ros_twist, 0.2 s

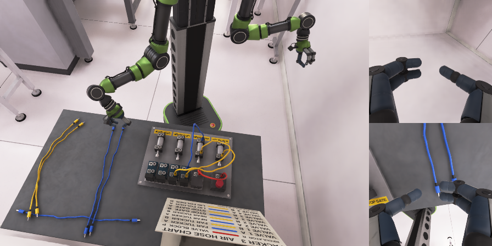R 263 -588 88, 14 -6 -99, -64 -77 -4, 30, tips 0 -24 129, 12 23 130, -12 23 130. L 383 479 245, 87 -17 -47, -43 21 -88, 31, tips 0 24 129, 12 -24 130, -12 -24 130. Base. Camera 904 -512 1073, -46 22 -86, 40 92 2

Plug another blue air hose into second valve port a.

right_twist: {linear: {x: -0.031, y: -0.002, z: -0.048}, angular: {x: 0.10, y: 0.26, z: -0.06}}
right_gripper: {position: 0.031}
right_thumb: {thumb_x: 0.000, thumb_y: 0.000, thumb_z: 0.000}
right_index: {index_x: 0.000, index_y: 0.000, index_z: 0.000}
right_middle: {middle_x: 0.000, middle_y: 0.000, middle_z: 0.000}
left_twist: {linear: {x: -0.001, y: -0.002, z: 0.001}, angular: {x: 0.00, y: 0.00, z: 0.00}}
left_gripper: {position: 0.031}
left_thumb: {thumb_x: 0.000, thumb_y: 0.000, thumb_z: 0.000}
left_index: {index_x: 0.000, index_y: 0.000, index_z: 0.000}
left_middle: {middle_x: 0.000, middle_y: 0.000, middle_z: 0.000}
cmd_vel: {linear: {x: 0.000, y: 0.000}, angular: {z: 0.00}}
